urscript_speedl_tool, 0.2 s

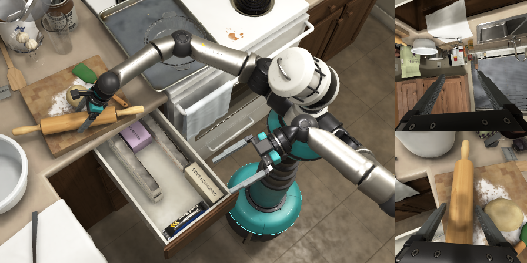R -356 1318 739, -55 83 -11, -23 -1 97, 72. L 110 1011 416, -84 33 -43, 45 -1 -89, 80. Camera 1585, 3 88 47, 100 -4 0

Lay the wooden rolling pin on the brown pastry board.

speedl(in_tool([0.004, 0.001, -0.016, 0.00, 0.00, 0.00]), a=5) # right
rq_move(27) # right
speedl(in_tool([0.000, 0.000, 0.000, 0.00, 0.00, 0.00]), a=5) # left
rq_move(0) # left
